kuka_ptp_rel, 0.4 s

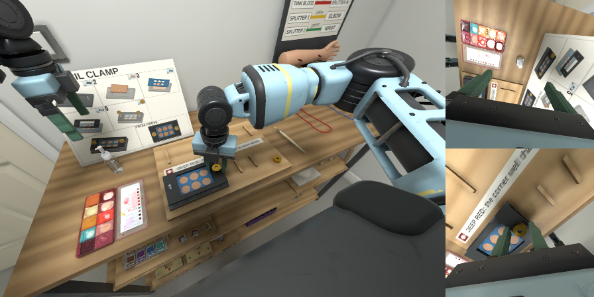R joints 130 35 -103 112 96 -81 109, 458 -129 60, 1 0 -100, -55 -84 0, 38. L joints 128 19 -79 58 91 -108 -48, 628 175 208, -1 1 -100, 100 4 -1, 110. Torso joints 390. Base. Head -24 46. Camera 194 -33 434, 63 -28 -72, -41 -91 0

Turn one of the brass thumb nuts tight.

R: PTP_REL {A1 -1.84, A2 0.07, A3 1.05, A4 -0.14, A5 -1.06, A6 -0.68, A7 -44.95}
L: PTP_REL {A1 -0.65, A2 0.11, A3 -0.16, A4 0.21, A5 -0.08, A6 0.38, A7 0.04}
SET_torso({t1 3.8})
